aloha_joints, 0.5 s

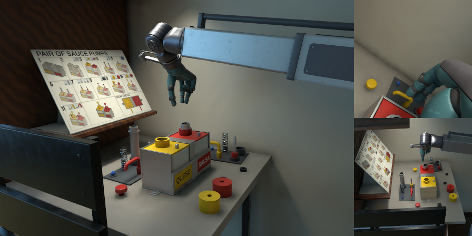R joints 10 99 256 -37 -98 87, 759 -242 242, 2 0 -100, -22 -98 0, 44, tips 15 18 122, 24 77 123, 6 77 123, -8 30 71, -18 31 64. Torso joints 705. Base. Camera 385 603 388, 40 -89 -22, -91 -41 -3
[0.180, 1.731, 0.256, -0.649, -1.704, 1.516, 0.47, 0.015, 0.018, 0.122, 0.024, 0.077, 0.123, 0.006, 0.077, 0.123, -0.008, 0.030, 0.071, -0.018, 0.031, 0.064, 0.705, 0.000, 0.000, 0.000]

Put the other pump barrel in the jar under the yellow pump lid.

[0.192, 1.713, 0.263, -0.450, -1.240, 0.811, 0.47, 0.015, 0.019, 0.122, 0.024, 0.077, 0.123, 0.007, 0.077, 0.123, -0.008, 0.031, 0.077, -0.018, 0.032, 0.067, 0.705, 0.000, 0.000, 0.000]
